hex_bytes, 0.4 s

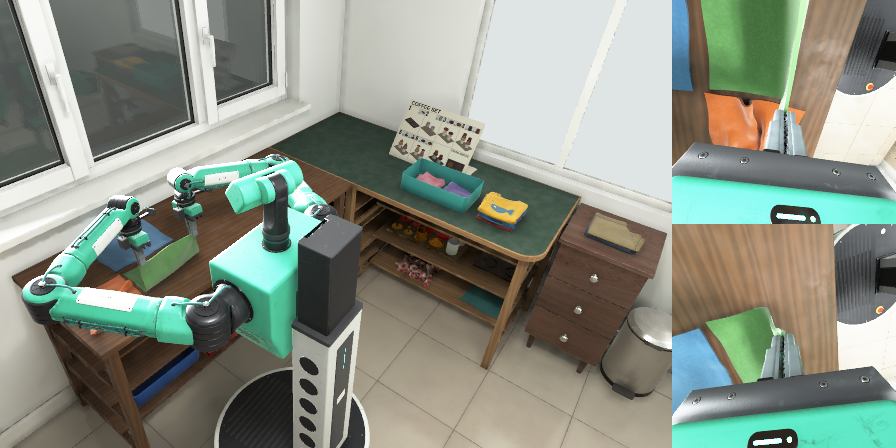R -457 1075 1366, 9 99 -7, 77 -12 -62, 3. L -586 1075 1197, 10 99 -7, 78 -12 -61, 2. Base. Camera 1963, 3 60 80, 100 -5 0

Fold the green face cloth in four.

7F357E8156D37F27FBF4C80457D8186D47FB801FE5800800800
